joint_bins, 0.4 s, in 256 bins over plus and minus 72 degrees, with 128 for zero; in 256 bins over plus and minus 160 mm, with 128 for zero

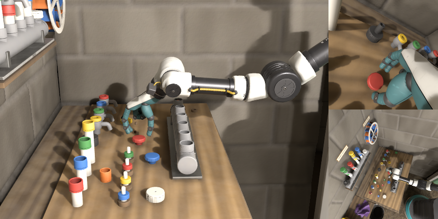R joints 46 13 50 -9 -63 31, 651 -415 59, 0 0 -100, 81 -58 0, 54, tips 14 13 124, 24 81 125, 6 81 126, -10 40 66, -21 40 59. Torso joints 357. Base. Camera 829 784 552, -20 -92 -33, -98 21 0

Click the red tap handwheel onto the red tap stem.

128 128 123 127 134 129 122 129 134 128 128 123 128 128 123 128 128 128 128 128 128 128 128 128 128 128
